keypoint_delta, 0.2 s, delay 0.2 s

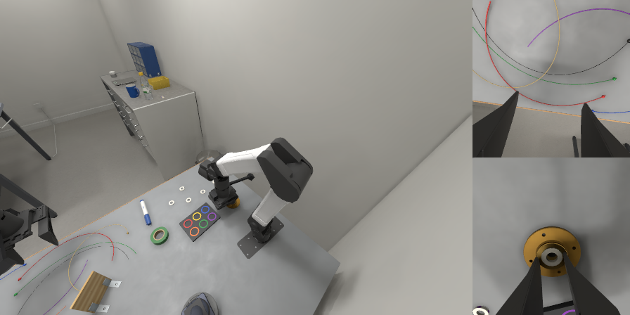R -19 630 420, 0 100 1, 59 1 -80, 29. L -579 524 170, -3 100 8, -77 3 -63, 75. Camera 652, 0 67 74, 100 0 0

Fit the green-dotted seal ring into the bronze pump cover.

R502497501508500487492500509 L500500500
